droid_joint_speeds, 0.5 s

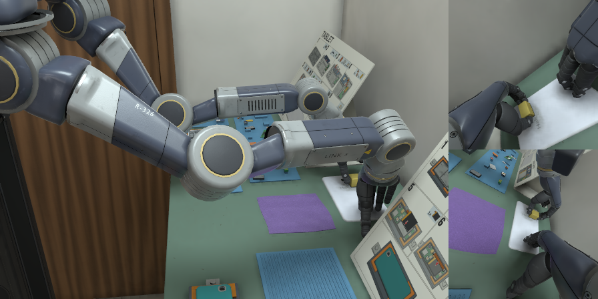R joints 7 65 -48 28 68 -69 -62, 647 -85 26, -3 -13 -99, 34 93 -14, 96, tips 15 -12 123, 21 106 124, 4 107 125, -13 107 122, -28 104 102. L joints -28 50 36 49 -28 -54 3, 686 81 22, 2 0 -100, -100 -1 -2, 28, tips 17 -27 124, 24 -69 125, 7 -69 125, -10 -43 56, -22 -42 51. Torso joints 582. Base. Camera 324 -816 559, 5 90 -44, 100 -7 -3

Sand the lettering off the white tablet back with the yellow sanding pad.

[0.00, 0.00, 0.00, 0.00, 0.00, 0.00, 0.00, 0.00, 0.000, 0.000, 0.000, 0.000, 0.000, 0.000, 0.000, 0.000, 0.000, 0.000, 0.000, 0.000, 0.000, 0.000, 0.000, -0.04, 0.02, 0.05, -0.03, -0.06, 0.02, 0.02, 0.87, 0.000, 0.000, 0.000, 0.000, 0.000, 0.000, 0.000, 0.000, 0.000, 0.000, 0.000, 0.000, 0.000, 0.000, 0.000, 0.001, 0.000, 0.000, 0.000]
